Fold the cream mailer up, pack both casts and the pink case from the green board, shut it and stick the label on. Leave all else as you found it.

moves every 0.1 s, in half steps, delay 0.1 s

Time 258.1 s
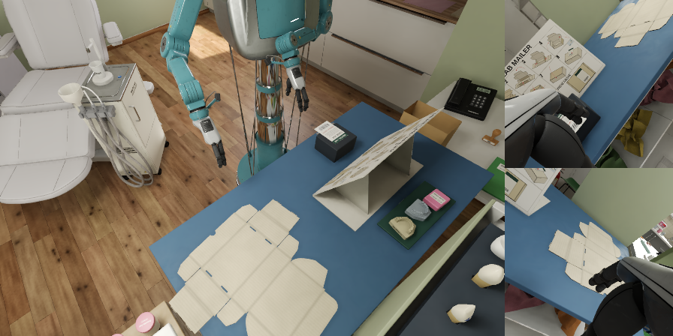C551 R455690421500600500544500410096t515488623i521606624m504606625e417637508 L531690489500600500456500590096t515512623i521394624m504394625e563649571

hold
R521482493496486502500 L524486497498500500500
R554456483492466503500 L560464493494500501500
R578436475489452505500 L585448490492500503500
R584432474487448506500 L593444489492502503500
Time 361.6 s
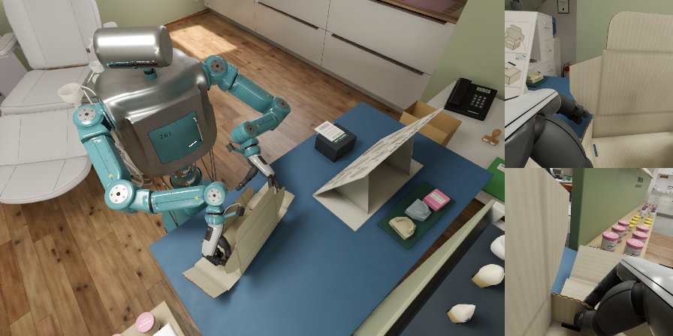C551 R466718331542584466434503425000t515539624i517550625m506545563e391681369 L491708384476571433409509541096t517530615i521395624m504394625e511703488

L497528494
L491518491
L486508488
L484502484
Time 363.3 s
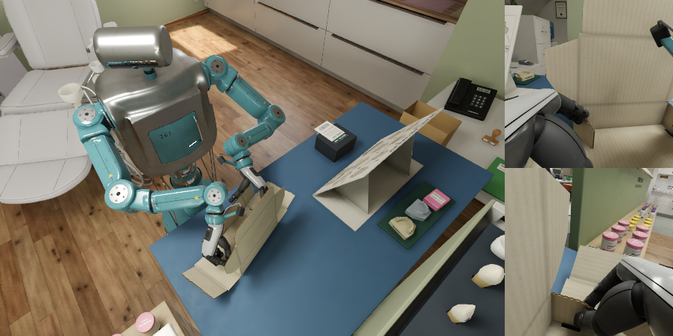C551 R466718331542584466434503425000t515539624i517550625m506545563e391681370 L485713377479571433409512541096t517530615i521395624m504395625e506706479

L500514496509500493500m500498501
L502512496507500495500i498500500m499498501
Li497501500m499499500
Li495503501m499500499
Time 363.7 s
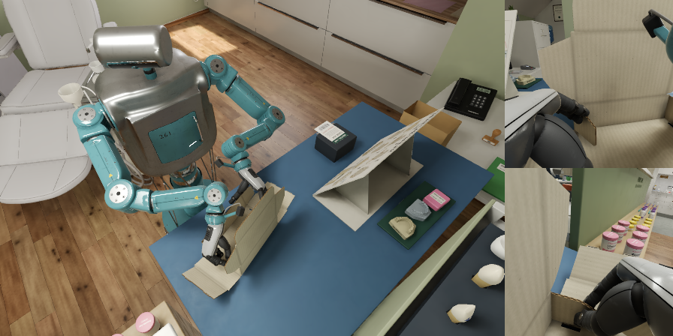C551 R466718331542584466434503425000t516539624i517550625m506545563e391681370 L485714376483575436410514541096t517530615i523393624m504393626e506705478

L504512498t500503498i494504501m499501498
Li493506502m500501499
Lt500503498i494507502
L502514500504500504500i495507502m501500501
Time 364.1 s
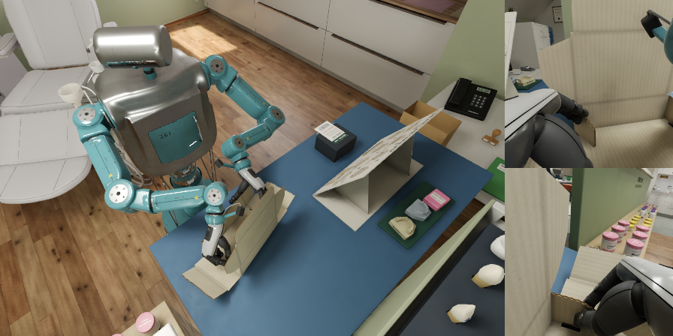C551 R466718331542584466434503425000t516539624i517550625m506545563e391681370 L485714376483574435410515541096t517532614i520394624m503394624e506705478

R502518498 Lt499500500i497506502m501499501
Li498505501m502498502
Li499504501
Li499503501m502497501
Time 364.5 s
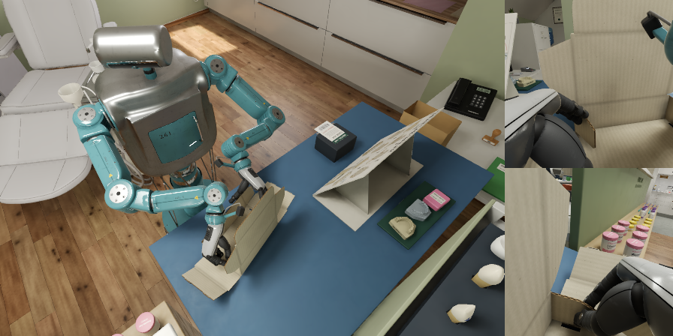C551 R466718331542584466434503425000t516539624i517550625m506545563e391681370 L485714377483575436410516541096t517531614i521395624m504394626e506705478

Lt500496502i498506502m502497500
Lt501486507m501498498
Lt503481509i497506502m500500498
Lt498475509i495504501m499499497
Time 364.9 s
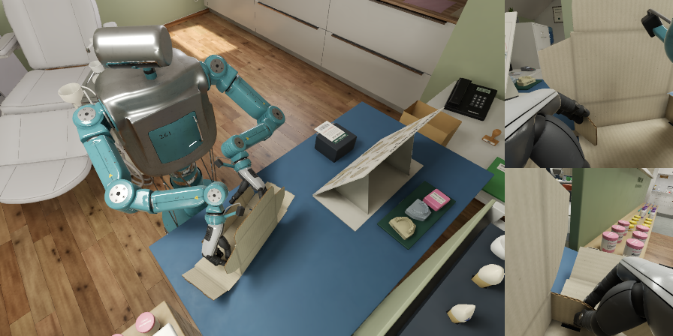C551 R466718331542584466434503425000t516539624i517550625m506545563e391681370 L485714377483575436410515541096t518524618i523395625m505393626e506705478

Lt494475507i494502500m498501498
Lt493475505i493501499m498502499
Lt496477503i495499499m499503501
Lt499485501i497495498m502504503
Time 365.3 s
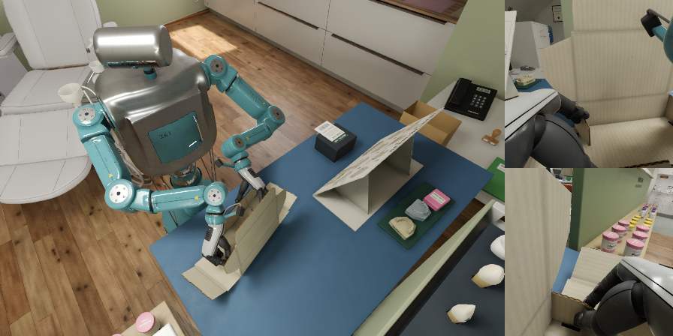C551 R467718331542584466434503425000t516539624i517550625m506545563e391681370 L484714377482575436410514542089t513500626i519398625m502393623e506705478

Lt500496500i499493497m504506504
R502518498
hold
Lt499522495i501497499m503500499
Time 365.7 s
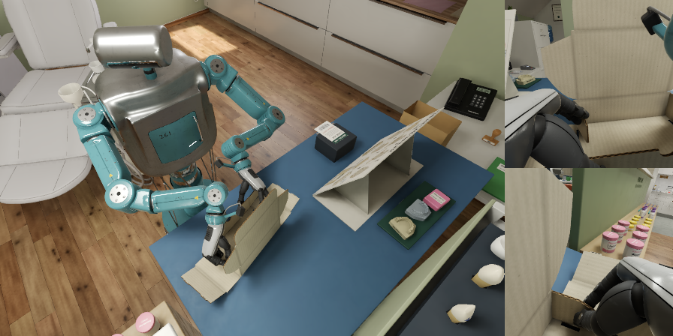C551 R467718331542584466434503425000t516539624i517550625m506545563e391681370 L485715377482575437410514542084t513494626i521396625m503394626e506705478

Lt499527493i501494498m503499498
L502508498i501493498m504498498
L502510498t500503499i499493497
L502502498500500500500t500492503i497495498m501499500
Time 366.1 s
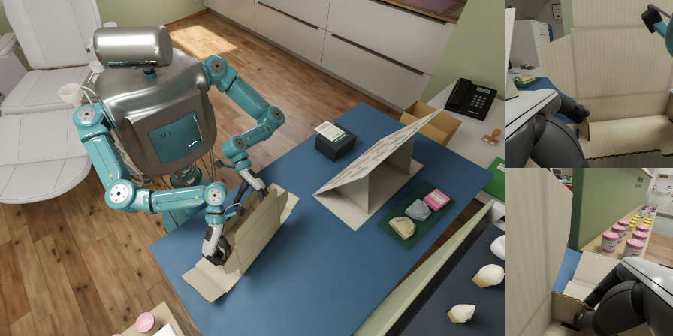C551 R467718331542584466434503425000t516539624i517550625m506545563e391681370 L484715377482575437410514542096t512519620i523393624m506393624e506706478

Lt500489504i494496498m499500501
Li492498498m497502502
Li491501499m497504503
Li492504500m498505504
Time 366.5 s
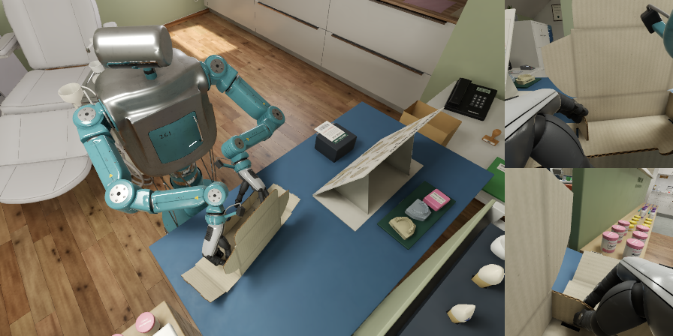C551 R467718331542584466434503425000t516539624i517550625m506545563e391681370 L484715377482575436410514542096t512508624i521392623m503392625e506706478

Li494507502m502506503
Li497506502m506505502
L502510496500500502500i499506503m508504499
L502512496i500507502m508499498
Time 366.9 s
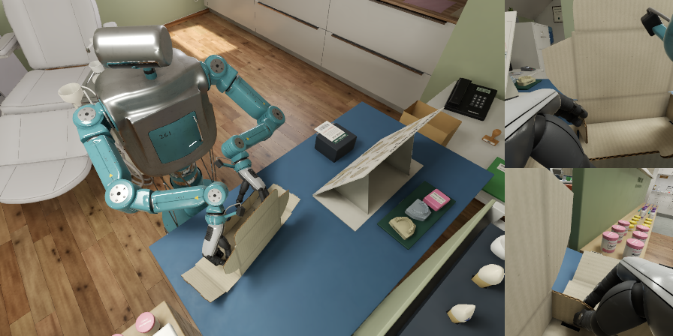C551 R467718331542584466434503425000t516539624i517550625m506545563e391681370 L485715377483575436410515542096t512507624i520394624m501395628e506706478

L500514496500500502500i500507502m508495496
Li499504501m508494495
L500512498i497495498m505493496
Rt506533483i505475487 L500510498i494491497m502493498
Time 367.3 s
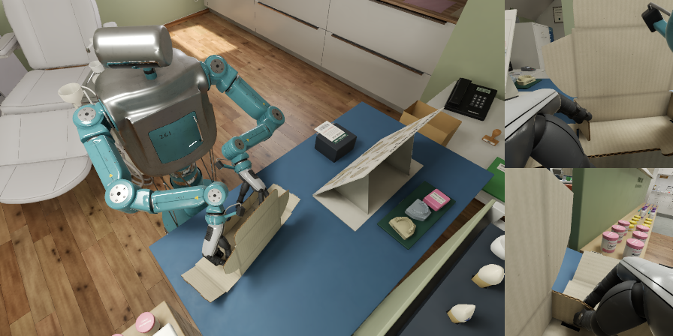C551 R467718331542584466434503425000t516539624i517550625m506545563e391681370 L485716376483575436410516541095t512507624i523402627m508393623e505706478

Li492493497m497496501
Li492493497m493504504
L502508496i492492496m492506504
Li493492496m493507504
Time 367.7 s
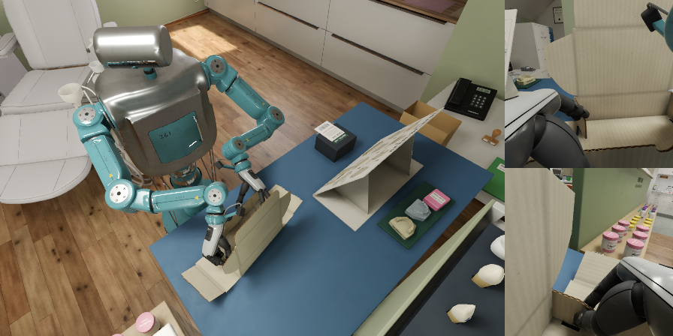C551 R467718331542584466434503425000t516539624i517550625m506545563e392681370 L485716377483574435410516541096t512507624i520395624m502389624e505707479

L504512496i496493497m499509504
L502512498i499499500m506511503
L502514498i503505502m509512502
L502514498i503507503m508508500
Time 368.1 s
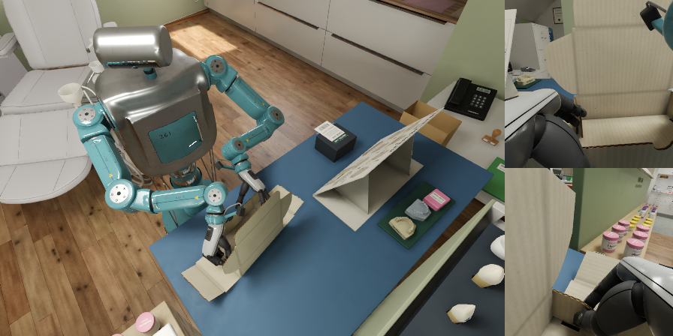C551 R467718331542584466434503425000t516539624i517550625m506545563e392681370 L485717376484574435410516541096t512507624i520391623m499394627e505707479

L500514498i502507503m508502499
L500514498i498506502m508496496
Li494508502m507494496
L500510498i492503501m505492496
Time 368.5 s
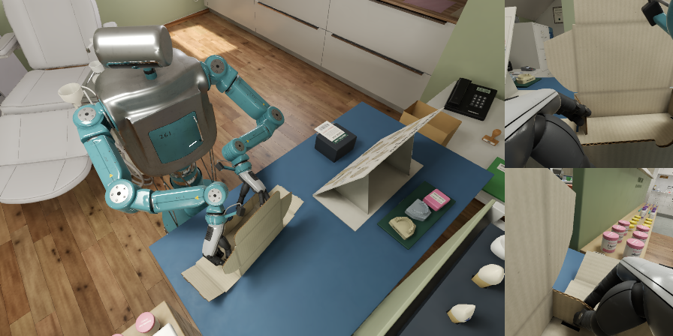C551 R467718331542584466434503425000t516539624i517550625m506545563e392681370 L485718376483574435410516541095t512507624i526397625m507397625e505707479

L502508498i492499500m502488497
L504502496i492495498m498490499
L511498493i492493497m495495501
L515492492i492493497m495503503
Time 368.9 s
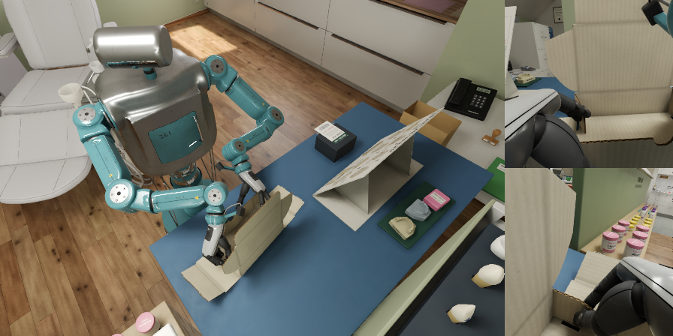C551 R467718331542584466434503425000t516539624i517550625m506545563e392681370 L485718376483575436410516541096t512507624i522395624m505388622e505707479

L519492492i493494497m497506504
L519492490i496495498m501507504
L515494490i501497499m506509504
Li505498499m508513503
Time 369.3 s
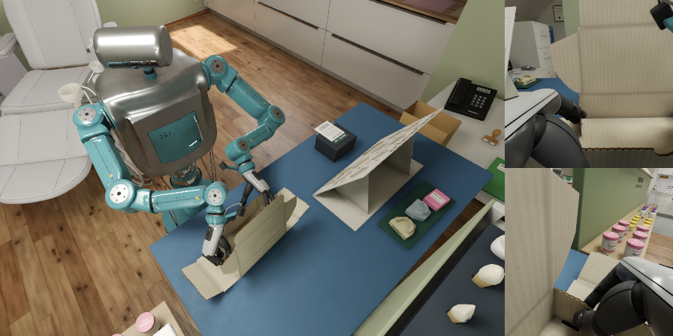C551 R467718331542584466434503425000t517539624i517550625m506545563e392681370 L489716375483575436410515541096t512507624i517393623m499390625e506705479

Rt504533483i505475488 Li508502501m508514502
Li507505502m508511501
Li503507503m505502498
Li498502501m501494496
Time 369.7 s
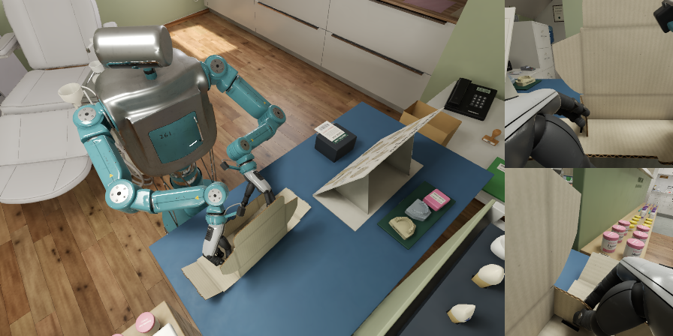C551 R467718331542584466434503425000t517539624i517550625m506545563e392681370 L489715375483575436410515541093t512507624i526397625m508403628e507705479

Li496497499m497491497
L502502500i495494498m492487497
L511492507i493492497m491485497
L520480516i498497499m495493500
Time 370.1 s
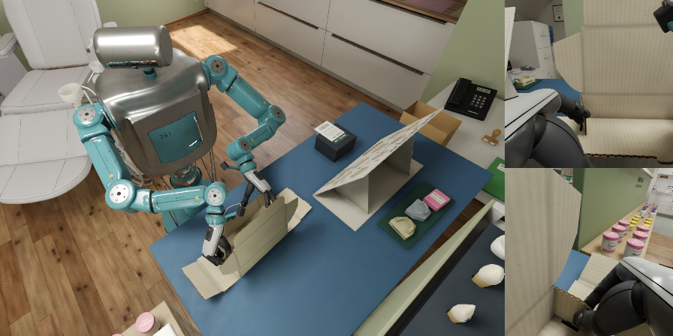C551 R467718331542584466434503425000t517539624i517550625m506545563e392681370 L489715375483575436410515541096t512507624i521395624m504392624e507705479

L528464519i501500500m501502502e526476517
L530458519m503507502e528470515
L521468510m503506501
L508488503
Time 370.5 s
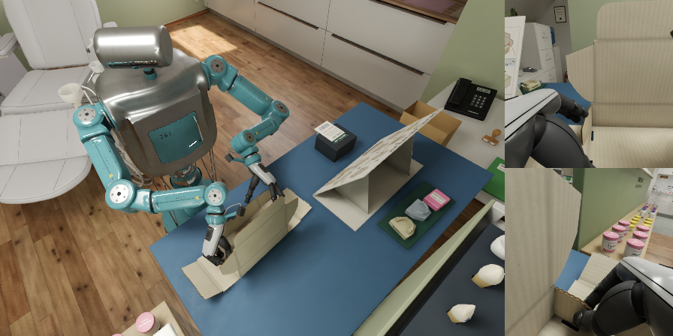C551 R467718331542584466434503425000t517539624i517550625m506545563e392681370 L495708379483575436410515541096t512507624i521394624m503392625e512700482

hold
Rt503533483i505475487
hold
hold
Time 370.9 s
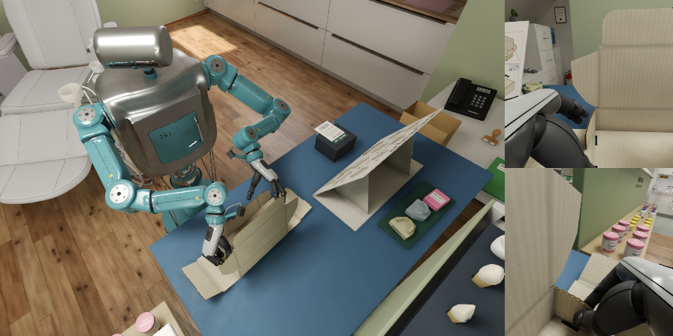C551 R467719331542584466434503425000t517539624i517550625m506545563e392681370 L495707379483575436410515541096t512507624i521394624m504393625e512700482

Lt501502499
Lt502504499
Lt503505499
hold
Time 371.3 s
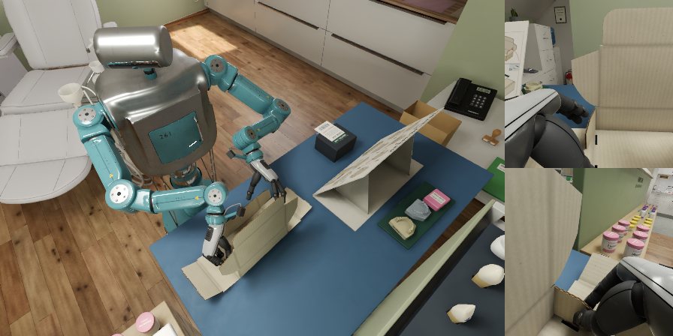C551 R467719331542584466434503425000t517539624i517551625m506545563e392681370 L495707379483575436410515541096t514511623i521394624m504393625e512700482

hold
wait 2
Rt503532483i505475487 L512504499500514502500
Rt502533483 L520506502500528504500
L527506505500534504500
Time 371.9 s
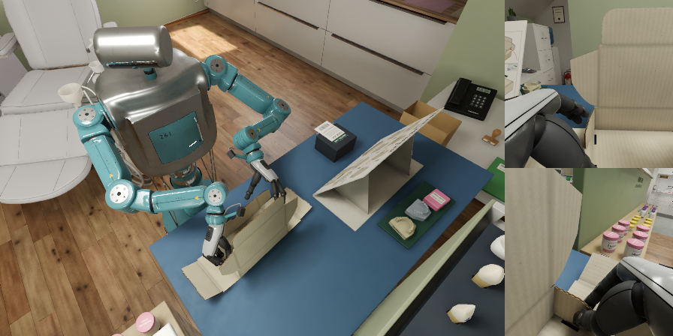C551 R467719330542584466434503425000t517540624i517551625m506545563e392681370 L496707379478575437413514547096t515512623i521394624m504393625e514698486

L527504505500534504500
L523506503500530504500
L518510502500524504500
L508518499500514504500
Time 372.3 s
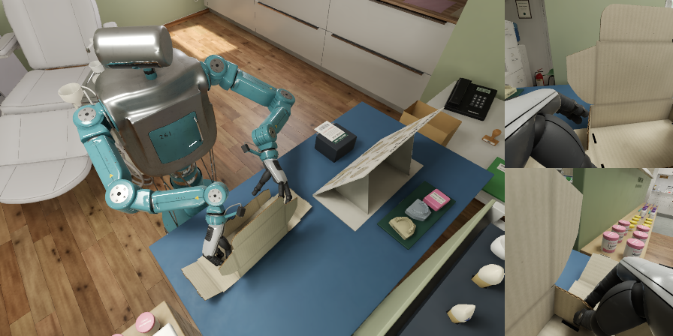C551 R467719330542584466434503425000t516540624i517551625m506545563e392681370 L500708381462574445426511566096t515512623i521394624m504393625e518693493

L500524496
L495518489
L492506483500500500500
L491500479
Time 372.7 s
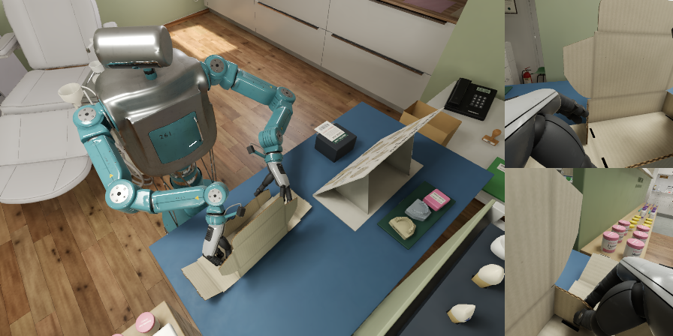C551 R467719331542584466434503425000t516540624i517551625m506545563e392681370 L500712380459574446428510569096t515512623i521394624m504393625e517695492

L493500479
L493502479
L495502476
L497502476
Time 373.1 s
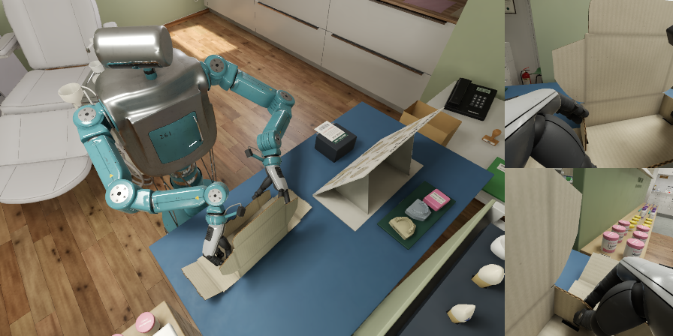C551 R467719331542584466434503425000t516540624i517551625m506545563e392681370 L498712376459574446428510569096t515513623i521394624m504393625e516695488

L499502478
L498502484
hold
Lt501498501m501500501
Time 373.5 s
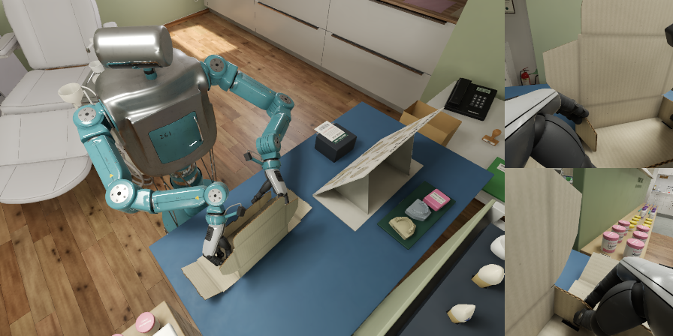C551 R467719331542584466434502425000t516540624i517551625m506545563e392681370 L498711373459574446428510569096t515513623i521394624m504394625e515696485

hold
hold
Rt501533483i505474487 Lt501498501
hold
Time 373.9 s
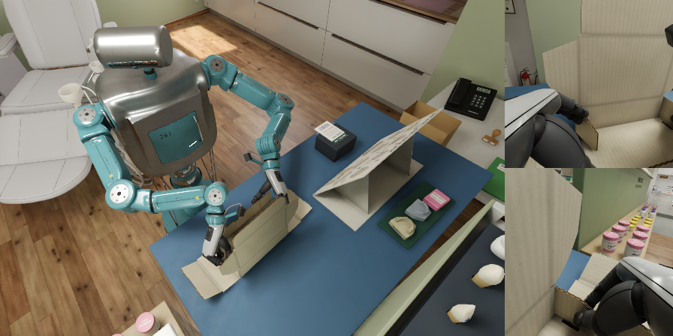C551 R467719330542584466434502425000t516540624i517551625m506545563e392681370 L498711373459574446428511569096t515513623i521394624m504394626e515696485

L500504498
L500510498
L500516496m500500499
L500520496
L500520496
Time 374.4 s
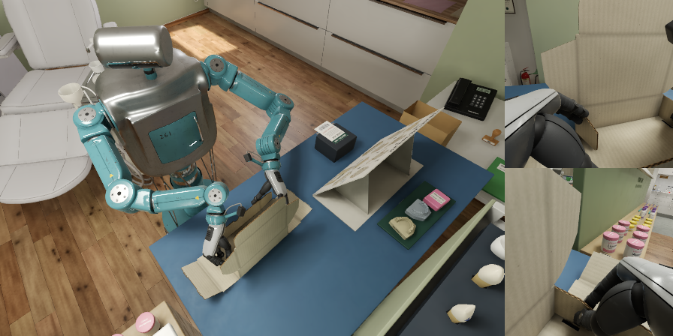C551 R467718331542584466434502425000t516540624i517551626m506545563e392681370 L498713373459573446428511569096t516512623i521394624m504394625e515697486

L502518498i499501500m500499500
L502516498t499498501i498502501
L502516498
L502518498t498498500i497504501
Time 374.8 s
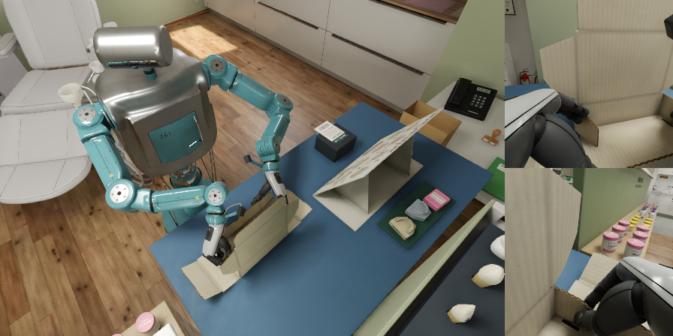C551 R467718331542584466434503425000t516540624i517551626m506545563e392681370 L498714373459573445429512569096t517513623i523392623m504393625e515697486

hold
L504520498i496505501
hold
Li495506502
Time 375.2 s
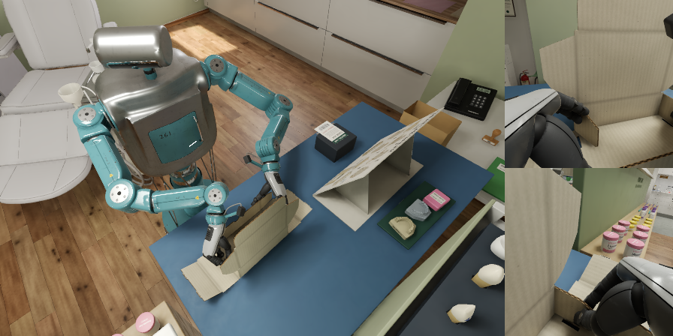C551 R467718331542584466434503425000t516540624i517551626m506545563e392681370 L498714373460573444429513569096t516511623i524392623m504393625e514698486

Li494506502
Lt499501500i494507502
hold
Lt500501500i493507501
L502520498i493508502
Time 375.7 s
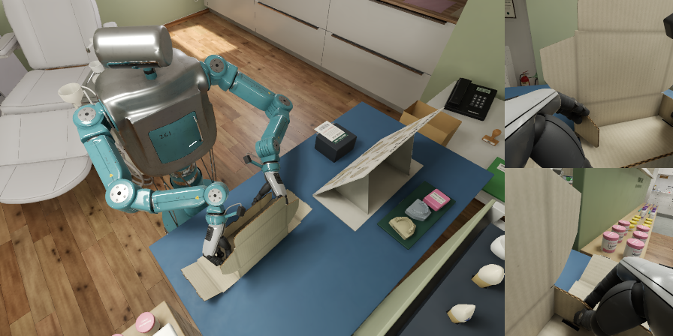C551 R467718331542584466434503425000t516540624i517551626m506545563e392681370 L498714373460573444429514569096t514512623i523393624m504393625e514698487

Li493510502
Rt499524490i503481492 Li493513503m501500500
Rt500507498i501494498 L500522498i493513503
Rt500499500i500501500 Lt501498500i493515503
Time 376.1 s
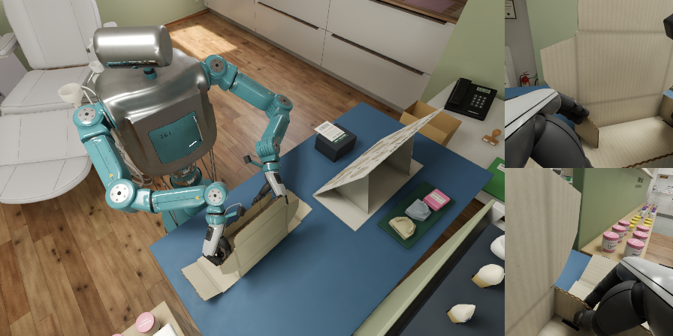C551 R467718331542584466434502425000t516539624i517551626m506545563e392681370 L498714372460573444429514569096t515513623i522395624m504394625e514698487

R500518498t500499500i499502500 Li493516503
Rt499499500i499502500 Lt501498500
Rt499499499i499503500 Li493515503m501498500
Rt499495499i499508500m500500502 L498524500t500501500
